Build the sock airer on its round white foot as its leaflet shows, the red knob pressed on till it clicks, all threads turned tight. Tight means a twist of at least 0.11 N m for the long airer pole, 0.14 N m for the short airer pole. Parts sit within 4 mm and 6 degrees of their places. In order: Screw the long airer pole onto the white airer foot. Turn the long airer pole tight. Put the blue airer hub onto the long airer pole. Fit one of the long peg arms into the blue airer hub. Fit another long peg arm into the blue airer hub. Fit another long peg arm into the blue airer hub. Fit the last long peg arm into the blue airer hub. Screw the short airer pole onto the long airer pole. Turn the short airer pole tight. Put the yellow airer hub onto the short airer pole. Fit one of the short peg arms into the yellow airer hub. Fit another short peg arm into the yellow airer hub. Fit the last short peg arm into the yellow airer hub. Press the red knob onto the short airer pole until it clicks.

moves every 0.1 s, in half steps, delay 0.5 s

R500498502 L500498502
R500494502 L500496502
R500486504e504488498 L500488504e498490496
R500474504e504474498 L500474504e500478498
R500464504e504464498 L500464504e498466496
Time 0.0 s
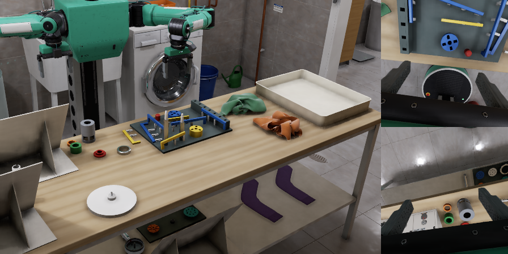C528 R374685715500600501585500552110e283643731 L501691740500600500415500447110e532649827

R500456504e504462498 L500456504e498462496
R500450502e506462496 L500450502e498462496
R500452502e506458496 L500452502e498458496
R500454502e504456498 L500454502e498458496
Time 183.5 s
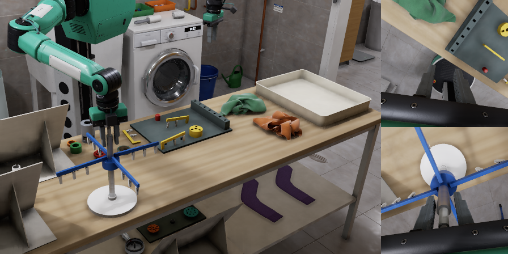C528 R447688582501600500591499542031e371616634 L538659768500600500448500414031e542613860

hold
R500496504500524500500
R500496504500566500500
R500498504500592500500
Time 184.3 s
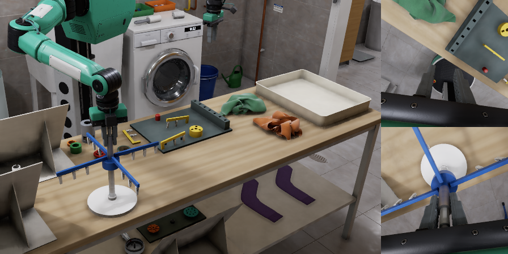C528 R447688581500600500600500509019e371616634 L538659768500600500448500414031e542613860

R500496504502602498500
R500496504502602498500
R502496504500602498500
R502498504500602498500
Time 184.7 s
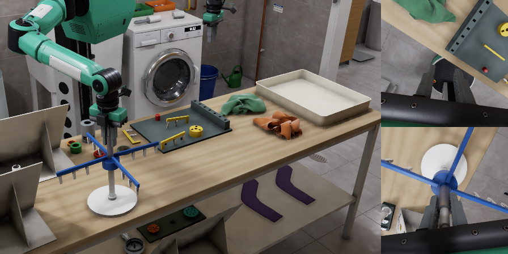C528 R447688581500600500577500436019e371616634 L538659768500600500448500414031e542613860

R502498504500602498500e506496500
R502496504500602498500
R502496502500602498500
R502496502500602498500
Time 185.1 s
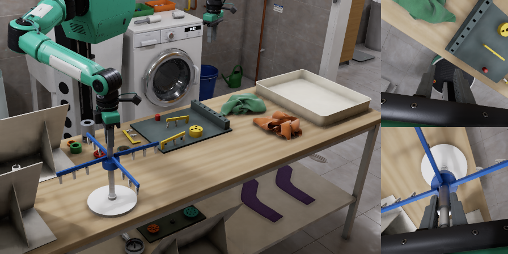C528 R447688581499600500519500402019e372616634 L538659768500600500448500414031e542613860

R500496504500602498500
R500496502500602498500
R502496502500602498500e506494500
R502496502500602498500
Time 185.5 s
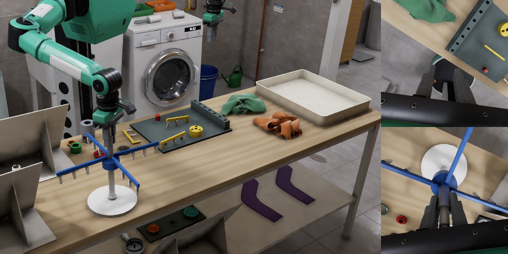C528 R447688581499600500436500423019e372616634 L538659768500600500448500414031e542613860

R500498502500602498500
R500498502500602498500
R500498502500602498500
R500498502500602498500
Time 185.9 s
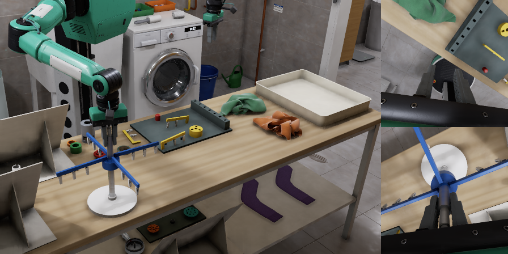C528 R447688582499600500402499482019e372615634 L538659768500600500449500414031e542613860

R500496502500602498500e508496498
R500496502500602498500
R500496504500602498500
R500496504500578498500
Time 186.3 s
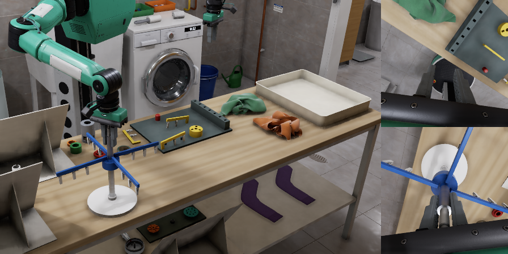C528 R447688582500600501424499565019e372616634 L538659768500600500449500414031e542613860

R500496502500536498500
hold
hold
R500496504498500498512
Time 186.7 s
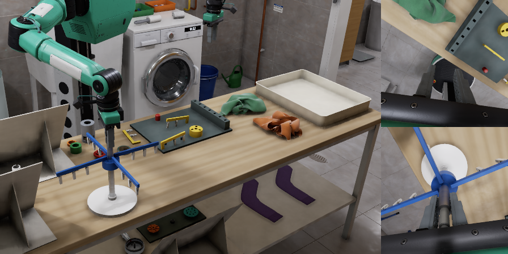C528 R447688581500600500483499599019e372615634 L538659768500600500449500414031e542613860

hold
hold
R498498502
R498498502500492500500
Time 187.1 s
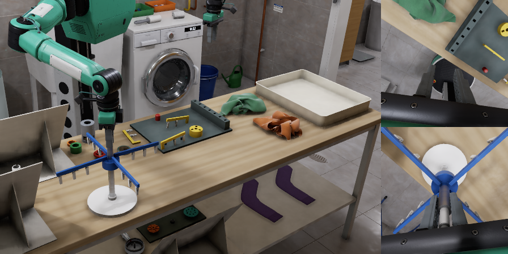C528 R447688581500600500499500600019e372615634 L538659768500600500448500414031e542613860

R498498504500456500500
R498498504500420500500
R498496502500404500500e510496498
R500496502498400500500
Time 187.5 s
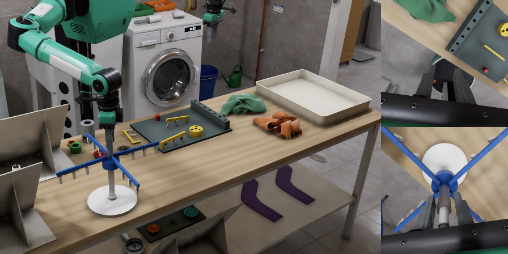C528 R447688581500600500499500600031e372615634 L538659768500600500449500414031e542613860

R500496504498400500500
R498498504498400500500
R498496504498400500500
R498496504500400500500
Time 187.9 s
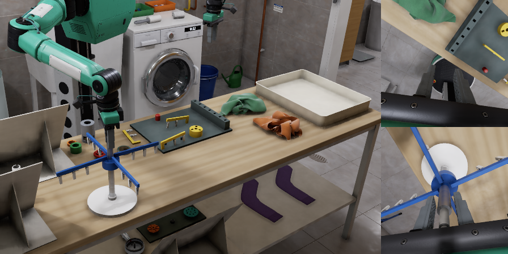C528 R447688581500600501441500581031e372615634 L538659768500600500448500414031e542613860

R498498502500400500500
R500498502498398500500e508500500
R500496502498400500500
R500496504498400500500
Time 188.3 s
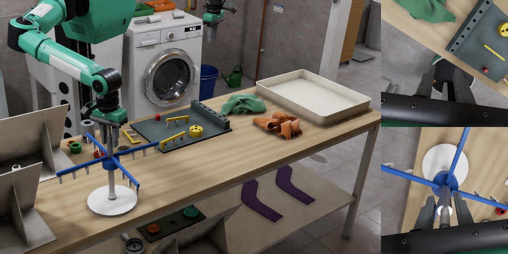C528 R447688582500600500403500526031e371616634 L538659768500600500449500414031e542613860

R500496504498400500500
R498496502500400500500
R498498502500400500500e508498500
R500498504500402500500
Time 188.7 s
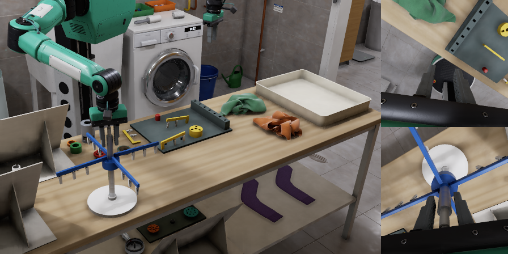C528 R447688581500600500413500451031e372616634 L538659768500600500448500414031e542613860

R500496504498400500500
R498496504498400500500
R498498504500400500500
R498498502500400500500
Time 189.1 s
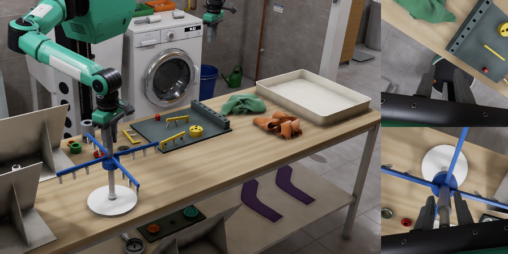C528 R447688581500600500472500404031e371616634 L538659768500600500449500414031e542613860

R500496502498400500500e510494498
R500496502498400500500
R500496504500400500500
R498498504500400500500
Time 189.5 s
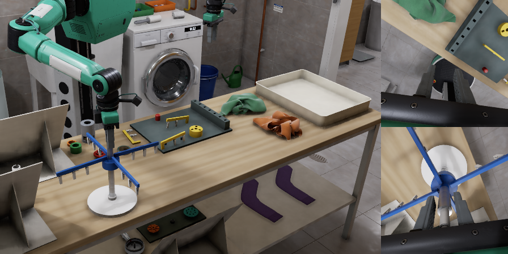C528 R447688582500600500555500417031e371617634 L538659768500600500449500414031e542613860

R498496502498400500500
R498496502498408500500
R498498504500444500500
R498498504500482502500
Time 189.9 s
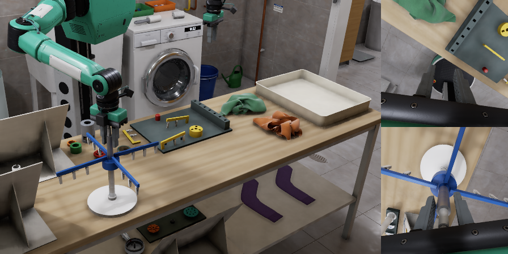C528 R447688582500600500598500479031e371616634 L538659768500600500449500414031e542613860

hold
R500496504500500500469
hold
hold
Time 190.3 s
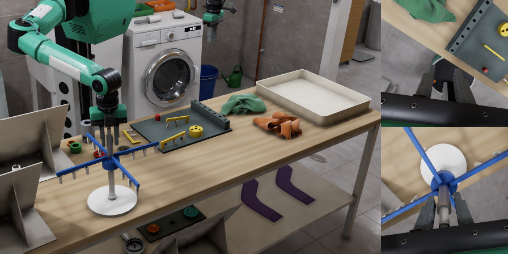C528 R447688581500600500595499533031e371617634 L538659768500600500448500414031e542613860

hold
R500496504500508500500
R500496504500546500500
R500496504500586500500e508494500
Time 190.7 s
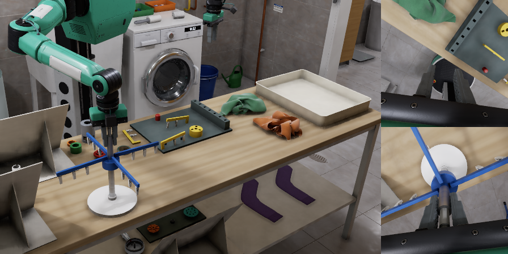C528 R447688581500600500594500533019e371617634 L538659768500600500448500414031e542613860

R500496504500602498500
R500496504500606498500
R500496502500606498500
R500496502502606498500
